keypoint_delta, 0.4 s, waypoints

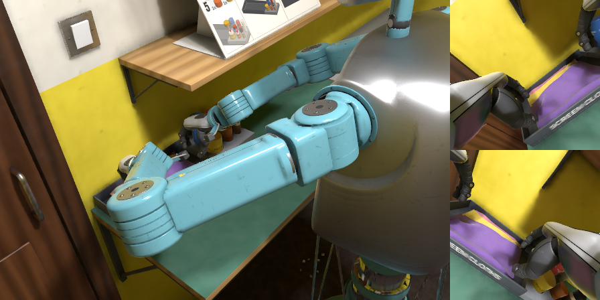R -152 701 958, -23 97 6, -72 -21 66, 40, tips 15 20 124, 21 74 125, 4 75 125. L -282 702 815, -8 97 22, 72 21 -66, 39, tips 15 -20 124, 21 -74 126, 4 -75 125. Base. Camera 813, -5 60 80, 100 9 0

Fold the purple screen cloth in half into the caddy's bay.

R521493497506502496496499505t501497500i500503500m500503500 L508493481506502496495499506t501503500i500497500m500497500 B500500500
